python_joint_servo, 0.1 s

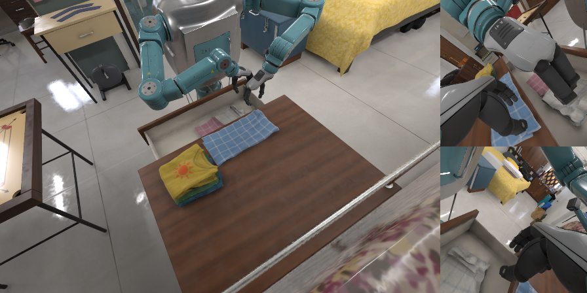R joints 85 30 -78 121 76 -63 -2, 398 14 803, -1 0 -100, 0 100 0, 43, tips 15 18 124, 21 75 125, 4 76 125. L joints 102 31 -94 102 99 -50 -24, 492 13 804, 0 0 -100, 0 100 0, 43, tips 15 -18 124, 21 -75 125, 4 -76 125. Torso joints 154. Base. Camera 1053 -409 1430, -55 21 -81, 51 85 -12
right.servo_j([1.479, 0.517, -1.359, 2.119, 1.328, -1.108, -0.031])
right.gripper.move(0.043)
right.move_thumb(0.015, 0.018, 0.124)
right.move_index(0.021, 0.075, 0.125)
right.move_middle(0.004, 0.076, 0.125)
left.servo_j([1.773, 0.540, -1.635, 1.779, 1.736, -0.880, -0.424])
left.gripper.move(0.043)
left.move_thumb(0.015, -0.018, 0.124)
left.move_index(0.021, -0.075, 0.125)
left.move_middle(0.004, -0.076, 0.125)
torso.move(0.154)
base.move(0.000, 0.000, 0.000)

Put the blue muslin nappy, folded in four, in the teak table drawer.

right.servo_j([1.490, 0.507, -1.337, 1.979, 1.410, -1.103, -0.175])
right.move_index(0.021, 0.076, 0.125)
left.servo_j([1.747, 0.474, -1.592, 1.594, 1.804, -0.934, -0.563])
left.move_thumb(0.015, -0.017, 0.124)
left.move_middle(0.004, -0.075, 0.125)
